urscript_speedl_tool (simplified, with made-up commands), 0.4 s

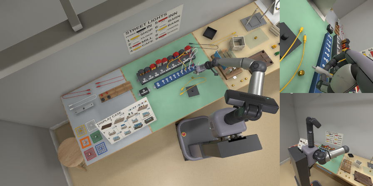R 325 1585 605, -12 99 7, -98 -10 -18, 1, tips 14 28 90, 16 46 91, 6 38 53, -8 36 47. Base. Camera 1687, -9 96 27, 100 9 0

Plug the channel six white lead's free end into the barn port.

speedl(in_tool([-0.150, 0.050, 0.017, -0.21, -0.93, -0.15]), a=5)
rq_move(255)
set_thumb([0.003, 0.021, -0.013])
set_index([0.005, -0.018, -0.016])
set_middle([0.000, 0.000, 0.000])
set_ring([0.000, 0.000, 0.000])
set_base([0.000, 0.000, 0.000])
